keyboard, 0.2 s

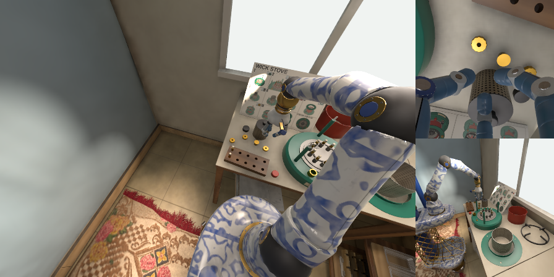R 299 588 454, 1 100 0, -80 1 60, 25, tips 0 -21 147, 18 10 147, -18 10 147. Base. Camera 1520, 0 81 58, 100 0 0

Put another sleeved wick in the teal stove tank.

> a45 f8 s6
